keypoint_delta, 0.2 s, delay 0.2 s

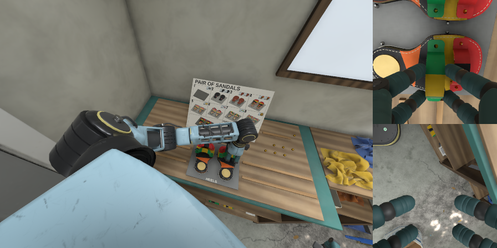R 425 604 -95, 13 98 13, 71 -18 68, 38, tips 19 -27 111, 19 27 111, -19 27 111, -19 -26 111. L 217 626 276, 0 100 0, 26 0 97, 19, tips 18 18 131, 19 -17 131, -19 -18 131, -19 17 131. Base. Head 46 53. Camera 1564, 0 80 60, 100 0 0

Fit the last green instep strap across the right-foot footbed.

R500500500t500501500i500501501m500500500r500500500 L498500501497501486505501514t500498499i500504498m500503499r500496499 B500500500
